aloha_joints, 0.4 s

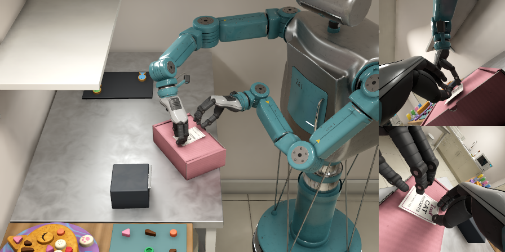R joints 96 21 -90 61 118 -62 -56, 591 -55 965, 4 2 -100, 4 100 2, 23, tips 16 30 124, 21 69 126, 4 66 125. L joints 49 -3 -78 102 -49 -97 70, 505 -67 989, 78 8 -62, -62 -6 -79, 22, tips 15 -28 124, 21 -65 125, 4 -65 125. Torso joints 280. Base. Camera 1133 1157 2015, -34 -72 -60, -90 43 0
[0.856, -0.057, -1.356, 1.779, -0.861, -1.685, 1.228, 0.23, 0.015, -0.028, 0.124, 0.021, -0.065, 0.125, 0.004, -0.065, 0.125, 1.681, 0.364, -1.575, 1.065, 2.063, -1.087, -0.974, 0.24, 0.016, 0.030, 0.124, 0.021, 0.069, 0.126, 0.004, 0.066, 0.125, 0.280, 0.000, 0.000, 0.000]

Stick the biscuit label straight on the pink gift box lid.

[0.888, 0.151, -1.352, 2.069, -0.560, -1.526, 1.127, 0.23, 0.015, -0.028, 0.124, 0.021, -0.065, 0.125, 0.004, -0.065, 0.125, 1.670, 0.366, -1.578, 1.058, 2.061, -1.085, -0.987, 0.38, 0.013, 0.018, 0.125, 0.021, 0.070, 0.126, 0.004, 0.067, 0.126, 0.280, 0.000, 0.000, 0.000]
